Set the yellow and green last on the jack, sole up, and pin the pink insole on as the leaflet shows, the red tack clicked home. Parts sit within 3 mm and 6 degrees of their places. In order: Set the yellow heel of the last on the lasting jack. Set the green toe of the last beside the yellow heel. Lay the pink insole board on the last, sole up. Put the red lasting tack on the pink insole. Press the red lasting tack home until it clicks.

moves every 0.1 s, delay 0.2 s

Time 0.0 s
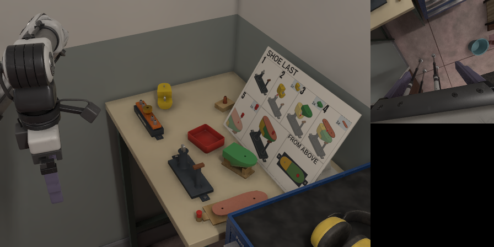C536 R439644407500600499528500404110e418613490

hold
B504500505
B515501517
B530503535
B544505551
B553507562
B558508567
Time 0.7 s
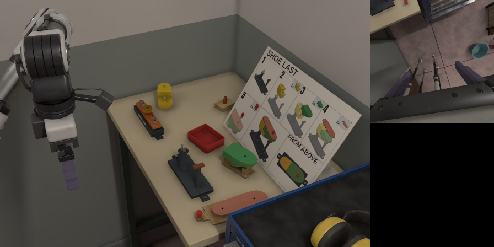C536 R446644417500600500535500406110e420613496

B558508568
B554507563
B544505553
B532503538
B517502520
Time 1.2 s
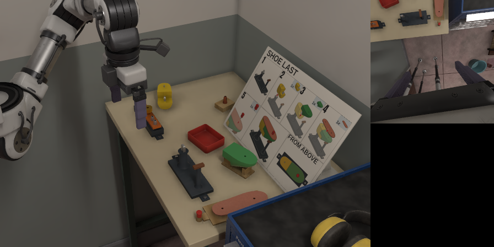C536 R467644459500600499554499416110e424613533

hold
hold
hold
hold
hold
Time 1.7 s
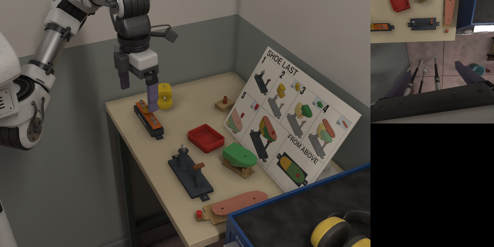C536 R471644473500600499559499420110e424613544

hold
hold
R501503505500503500466e506511505
R502507513500506500500e507519510
R505514525500512500500
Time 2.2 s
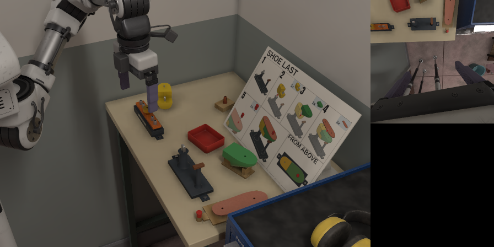C536 R472644473500600499559500419110e424613544

R506520536500517500500
R507526546500522500500e483533523
R509528552500525500500e469522520
R509529555501526500500e459510516
R509530556501527500500e459506512
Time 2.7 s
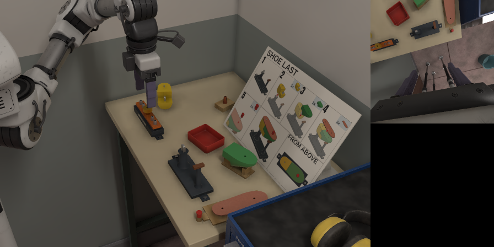C536 R475653490500600499534499406076e423628553

R509530557501528500500e463507509
R509530557501528500500e469510508
R508529557500527500500e475513507
R508529556500527500500e477509505
R508529556501527500500e483513505
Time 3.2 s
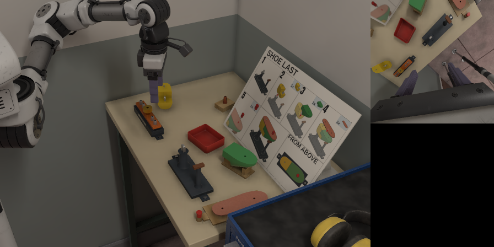C536 R479669518499600500487500401076e405634559

R508529557501528499500e488517505
R508530557500528499500e490511503
R508529557500527499500e493512503
R507528557501527499500e498517504
R507529557501528500500
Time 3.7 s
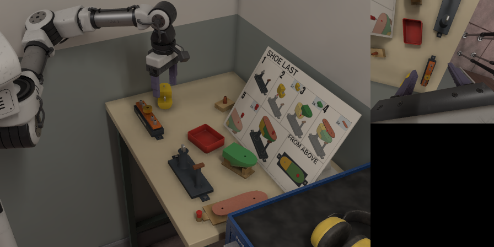C536 R483684548500600499442499419076e396641562

R506530557501528500500
R504530556501528499500
R501530556501528499500e504520503
R497531554501527499500e503515502
R493529548501525500500e501513501
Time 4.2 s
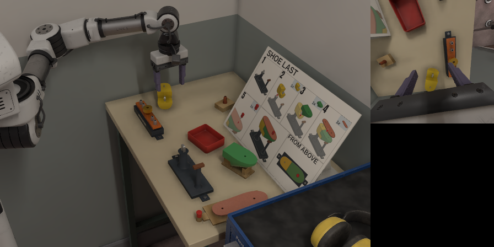C536 R485700576500600500410500456076e397652564

R489526539500521500500e499513501
R490517527500515499500
R493510516501509499500
R497504507501505500500
hold
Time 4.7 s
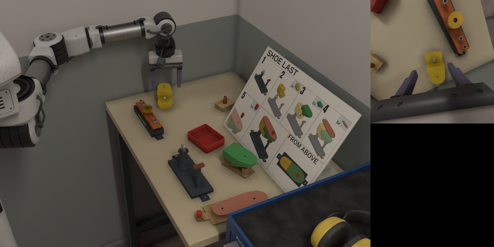C536 R481713596501600499400501491076e397659565

hold
R500500500
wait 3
R498507499500500500488
R496514499
R495521499
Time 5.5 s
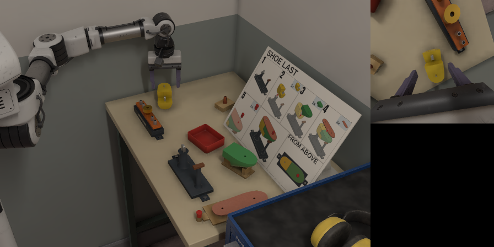C536 R480713598500600500400500493076e396660565

R496524499
R497520500
R499514500
R500506500
hold
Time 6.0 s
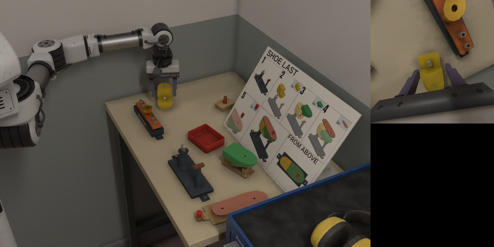C536 R478723597500600500400500493064e394665565

hold
R500500500500500500474
hold
hold
hold
hold
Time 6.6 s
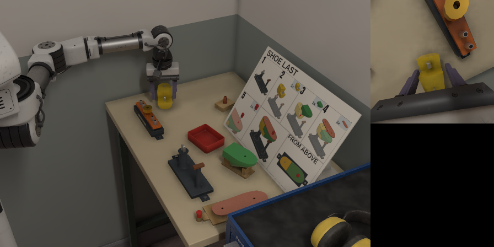C536 R478724597500600500400500493057e394666565

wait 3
R501494499500499500504e500494500
R503486497e502490501
R509475491500499500500
R516466483500498500500
R522462474500497500500e515480499
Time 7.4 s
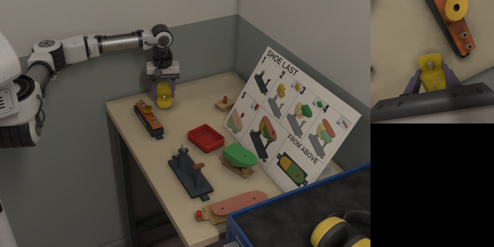C536 R479722597500600500400500492051e394664565

R525463467500496501500e519478498
R526467460500495500500e520482498
R524472454500494500500e516484497
R519478450500494500500e513486497
R515484446500494501500e513490497
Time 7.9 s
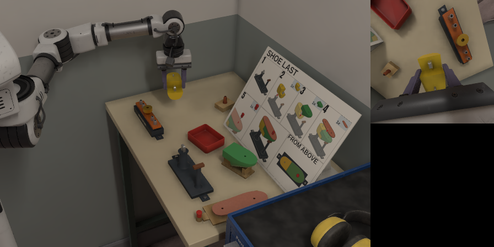C536 R490705583500600500401500487051e402655564

R511490444499494500500e512494498
R510494443499495500500e511496498
R509496443500495500500e514494497
R510496442500494501500e518494496
R510497443500493500500e521494495
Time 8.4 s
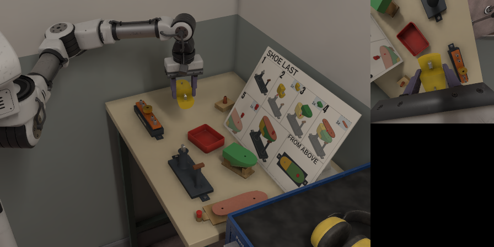C536 R497697555500600500403500476051e408650563

R510498443499493500500e526495493
R511499443499493500500e527495492
R511499443499493501500e530494490
R510501446500493500500e530495489
R509503451500494500500e529496488
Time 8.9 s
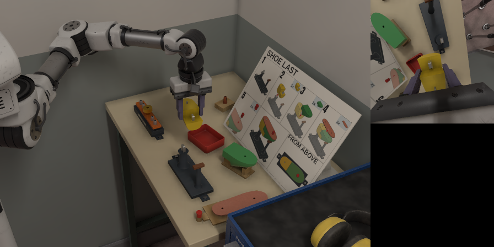C536 R502696526499600500406499465051e420647560

R507504464500495500500e523498490
R504503477e514499494
R502501490e505500498
Re502500499
hold
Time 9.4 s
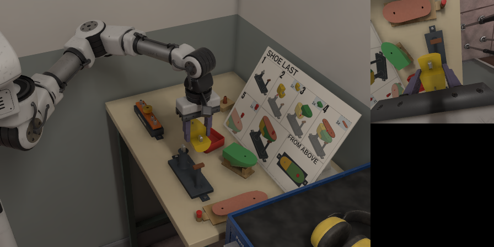C536 R506697504499600500410499456051e433645555

hold
hold
R494500502500499500500
R488501505
R482504507
R481508508499500501500
